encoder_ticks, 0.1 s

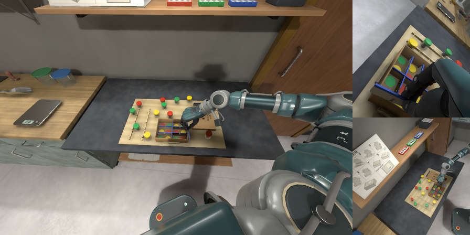R joints 87 80 -108 118 110 -39 -47, 415 -208 95, 2 8 -100, 38 92 8, 0, tips 14 40 124, 23 51 125, 6 53 125, -10 42 56, -22 42 51. Torso joints 715. Base. Head -21 52. Camera 122 -32 609, 57 -22 -79, -36 -93 0
3039,2960,820,3386,3303,1609,1517,0,14,40,124,23,51,125,6,53,125,-10,42,56,-22,42,51,715,0,0,2048,1809,2639

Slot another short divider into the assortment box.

3067,2906,774,3382,3213,1684,1665,0,18,59,116,21,40,121,6,44,120,-11,42,56,-22,42,51,714,0,0,2048,1809,2639
